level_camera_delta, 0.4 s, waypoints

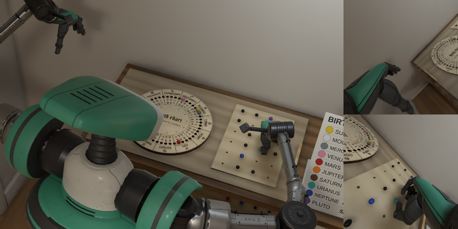R 369 1378 1201, -1 100 1, 8 0 100, 13, tips 18 27 107, 17 67 108, 6 44 74, -9 40 66, -22 39 60. L -262 1128 1394, -1 100 0, -53 0 -85, 96, tips 15 12 123, 21 -106 124, 4 -106 125, -13 -107 122, -28 -104 102. Base. Camera 1414, 4 72 69, 100 -5 0

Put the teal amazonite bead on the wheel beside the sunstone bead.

R496518499500500500499t500501500i500499500m500500500r500500500l500500499 B500500500
